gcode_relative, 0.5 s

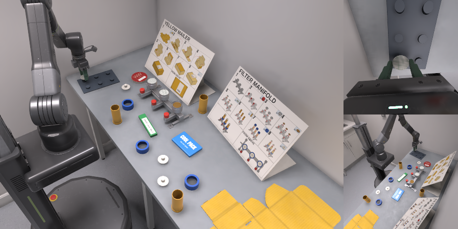R 336 410 48, 0 0 -100, 1 -100 0, 46. Base. Camera -38 -951 1087, 41 57 -71, 82 -58 0

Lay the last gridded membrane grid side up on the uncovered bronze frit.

G91 G1 X47.0 Y-95.6 Z37.2 A0.0 B0.0 C0.0 S44.9
